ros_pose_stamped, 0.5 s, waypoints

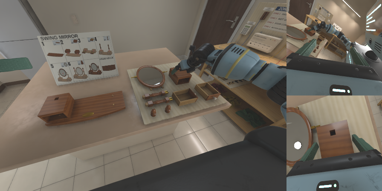R 674 -413 75, 57 0 -82, 0 -100 1, 110. L 348 152 375, 14 -99 -7, -92 -16 37, 110. Base. Camera 176 -20 448, 67 -17 -72, -25 -97 0
right_pose: {position: {x: 0.6741, y: -0.4134, z: 0.0745}, orientation: {x: 0.954, y: 0.002, z: 0.300, w: 0.003}}
right_gripper: {position: 0.1098}
left_pose: {position: {x: 0.3477, y: 0.1520, z: 0.3745}, orientation: {x: 0.633, y: -0.367, z: 0.423, w: 0.535}}
left_gripper: {position: 0.1100}
base: {forward: 0.0000, left: 0.0000, turn_left: 0.000}

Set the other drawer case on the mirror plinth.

right_pose: {position: {x: 0.6808, y: -0.4136, z: 0.0498}, orientation: {x: 0.954, y: 0.002, z: 0.301, w: 0.003}}
left_pose: {position: {x: 0.3471, y: 0.1518, z: 0.3748}, orientation: {x: 0.633, y: -0.367, z: 0.423, w: 0.535}}
base: {forward: 0.0002, left: 0.0000, turn_left: 0.000}
